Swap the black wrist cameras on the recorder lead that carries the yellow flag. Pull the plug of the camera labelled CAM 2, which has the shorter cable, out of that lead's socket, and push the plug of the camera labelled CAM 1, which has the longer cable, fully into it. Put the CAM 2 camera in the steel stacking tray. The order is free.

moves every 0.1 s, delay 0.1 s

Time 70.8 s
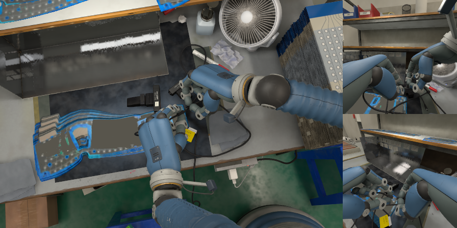C577 R517744316468590472449508585000t530562676i533586679m511572600r482569590e660678267 L507740308531573561554539426000t527440697i530411700m511428601r481431590e534609217

hold
R501498498 Lt505475491i504525490
hold
hold
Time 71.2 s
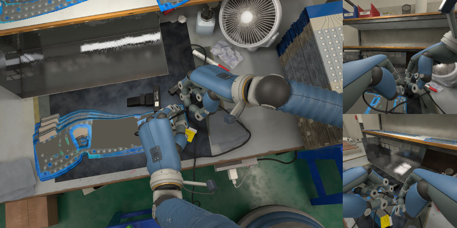C577 R517744316468590472448508585000t530562676i533586679m511572601r482569590e660678267 L507740308531573561554539426000t526439697i530411700m511428601r481431590e534609217

hold
R501498498500499502500
R501497497499498503500
R501497496
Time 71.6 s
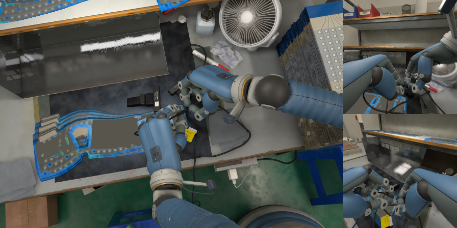C577 R516744315467590471447508585000t530562676i533586679m511572601r482569590e661679267 L507740308531573561554539426000t526439697i530411700m511428601r481431590e534609217

R501497496
R500498496
R499498497
R499498497
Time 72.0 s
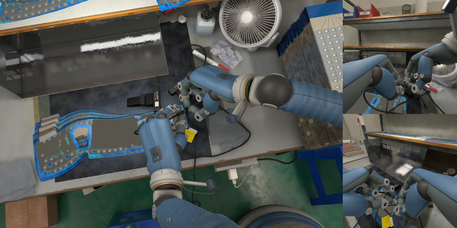C577 R516744315466589470446508584000t530562676i533586679m511572601r482569590e661679267 L507740308531573561554539426000t526439697i530411700m511428601r481431590e533609217

R499497497
hold
Rt501512495i502489495
Rt502513494i503487493
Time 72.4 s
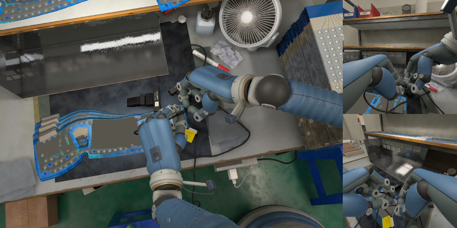C577 R515744315466589470446508584000t529562676i533586679m511572601r482569590e660679267 L506740308531573561554539426000t526439697i530411700m511428601r481431590e533609217

Rt502515493i503485492
Rt503517491i503484490
Rt503519490i503482489
Rt503520490i504481489
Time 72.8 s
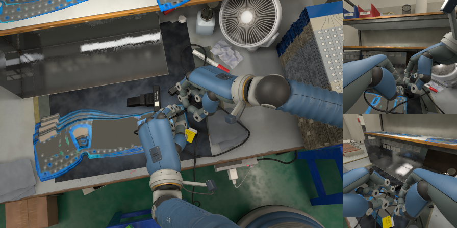C577 R515744315466589470446508584000t529562677i533586679m511572601r482569590e660679267 L507740308531573561554539426000t526439697i530411700m511428601r481431590e533609217

R500497497
R499497496
R498497495
R498497495
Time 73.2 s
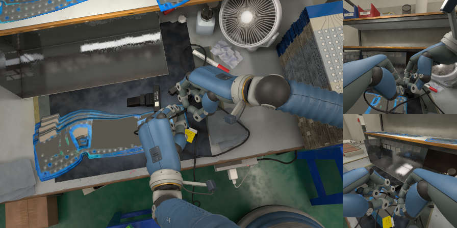C577 R515744314466589470446508584000t529562677i533586679m511572601r482569590e660679267 L506740308531573561554539426000t526439697i530411700m511428601r481431590e533609217

hold
Lt508475491
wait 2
R499497496
R499497495
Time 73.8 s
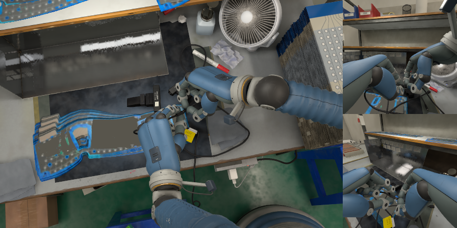C577 R515744314466589470446508584000t529562677i533586679m511572601r482569590e660679267 L506740307531573561554539426000t525439697i530411700m511428601r481431590e533609217

R497496494
R496496493
R495496492
R495496492
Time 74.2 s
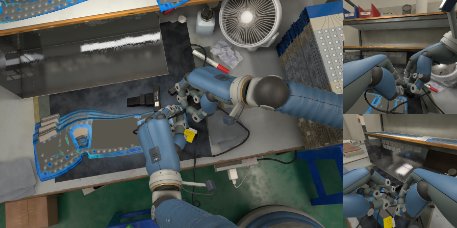C577 R514743314466589470446508584000t529562677i533587679m511572601r482569590e659679266 L506740307531573561555539426000t525439697i530411700m511428601r481431590e533609217

hold
hold
hold
R497496493500502499500
R497496492500505498500 Lt510475491
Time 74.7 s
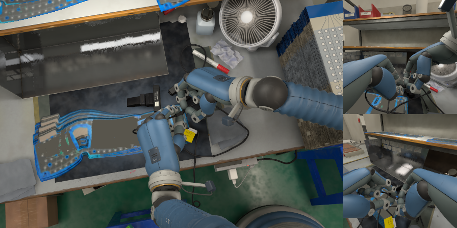C577 R513743313466589470446508584000t529562677i533587679m511572601r482569590e659679266 L506740307531573561555539426000t525439697i530411700m511428601r481431590e533609216

R496495491500507497500
R495494491500507497500
R493494490
R492494490
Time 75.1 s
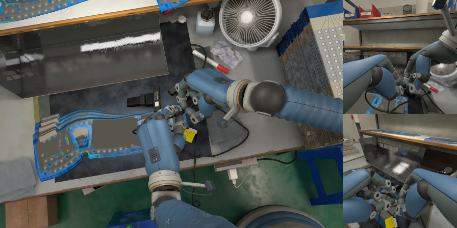C577 R513743313466590472454510588000t528562676i533587679m511572601r482569590e657676264 L505739307531573561555539426000t525439697i530411700m511428601r481431590e533609216

R492495490
R495496493
hold
Rt505519490i504481488
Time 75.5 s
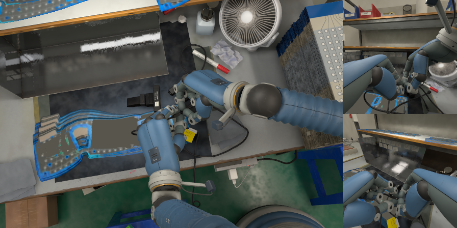C577 R512742312467590473455510588000t528562676i533587680m511572601r482569590e655675263 L505740307531573561555539426000t528439697i530411700m511428601r481431590e533609217

R500498496
R504499498
R507500500
R509501502
R509501503
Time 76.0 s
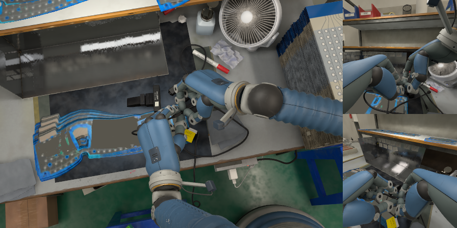C577 R513743312467590473454510588000t529562676i534587679m511572601r482569590e656675264 L506740307531573561555539426000t528439697i530411700m511428601r481431590e533609217

R508501503
Rt504516492i502484490m500500499 Lt504475491
Rt503512494i501488493m500500498r499501499
R504499500t504514493i503486492m500500499
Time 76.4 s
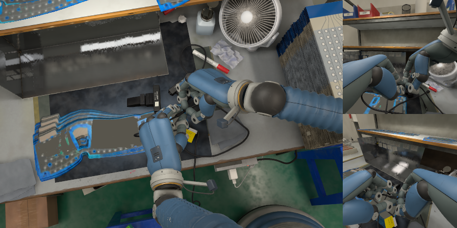C577 R514743313466590472454510588000t529562677i533586679m511572601r482569590e658676265 L507740308531573561554539426000t530440698i530411700m511428601r481431590e534609217

Rt504516492i503485491
Rt504518491i503483490m500500501r500500501
Rt503514493i502486492r501500500
Rt503510495i502490494m500501499r500500499
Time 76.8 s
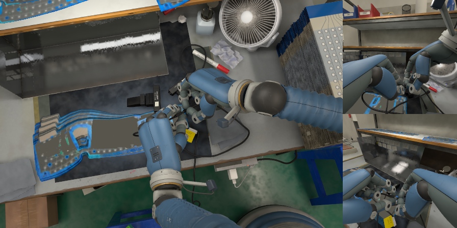C577 R515744313467590472454510588000t529562677i533586679m511572601r481570589e658676265 L507740308531573561554539426000t529440698i530411700m511428601r481431590e534609217

Rt503509496i502491495m500500499r500500499
Lt503475491
Rm500499501r500500501
hold
hold
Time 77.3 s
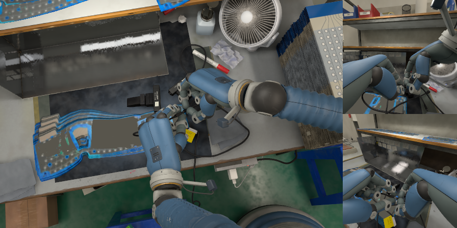C577 R515744313467590472454510588000t529562677i534586679m511572601r481570589e658676265 L507740308531573561554539426000t529440697i530411700m511428601r481431590e534609217

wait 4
Lt502475491i505526490
hold
hold
hold
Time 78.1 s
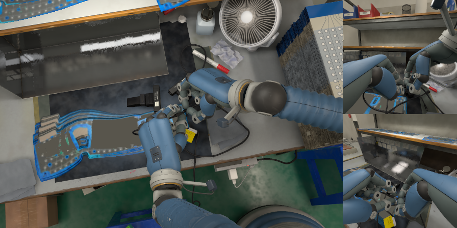C577 R515744313467590472454510588000t529562677i534586679m511572601r481570589e658676265 L507740308531573561554539426000t528439697i532411700m511428601r481431590e534609217

hold
hold
hold
hold
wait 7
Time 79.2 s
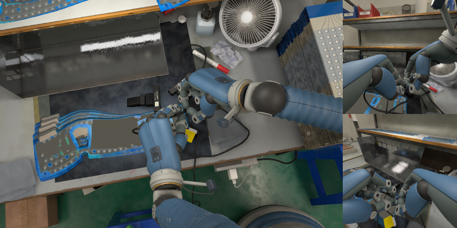C577 R515744313467590472454510588000t529562677i534586679m511572601r481570589e658676265 L507740308531573561554539426000t528439697i532411700m511428601r481431590e534609217

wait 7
Lt505476491i503526489
hold
hold
hold
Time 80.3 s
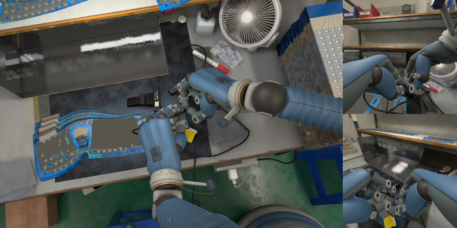C577 R515744313467590472454510588000t529562677i534586679m511572601r481570589e658676265 L507740308531573561554539426000t528440697i532411700m511428601r481431590e534609217

L494498497501500499500
L488498497501501498500
L484501501503504494500
L486506507504507490500
